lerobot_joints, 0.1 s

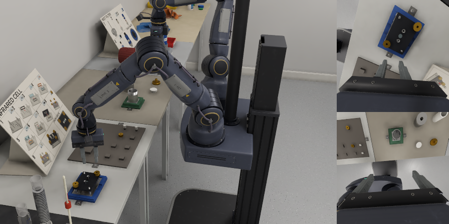R joints -26 -1 -1 105 -18 85 28, 329 -174 314, 0 0 -100, 0 -100 0, 110. L joints 20 32 0 95 -25 49 -72, 466 375 69, 0 0 -100, 93 38 1, 33. Torso joints 482. Base. Camera -25 1389 900, 17 -85 -50, -98 -20 1
{"right_j1.pos": -25.9, "right_j2.pos": -1.3, "right_j3.pos": -0.8, "right_j4.pos": 105.0, "right_j5.pos": -18.2, "right_j6.pos": 85.3, "right_j7.pos": 28.1, "right_grip.pos": 100, "left_j1.pos": 19.9, "left_j2.pos": 31.9, "left_j3.pos": 0.0, "left_j4.pos": 94.6, "left_j5.pos": -25.5, "left_j6.pos": 49.0, "left_j7.pos": -71.8, "left_grip.pos": 30, "t1.pos": 482.1, "forward.pos": 0.0, "left.pos": 0.0, "turn_left.pos": 0.0}

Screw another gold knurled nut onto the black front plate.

{"right_j1.pos": -25.9, "right_j2.pos": -1.3, "right_j3.pos": -0.8, "right_j4.pos": 105.1, "right_j5.pos": -18.2, "right_j6.pos": 85.3, "right_j7.pos": 28.1, "right_grip.pos": 100, "left_j1.pos": 9.9, "left_j2.pos": 31.7, "left_j3.pos": -6.7, "left_j4.pos": 99.0, "left_j5.pos": -21.9, "left_j6.pos": 46.1, "left_j7.pos": -39.5, "left_grip.pos": 30, "t1.pos": 482.1, "forward.pos": 0.0, "left.pos": 0.0, "turn_left.pos": 0.0}
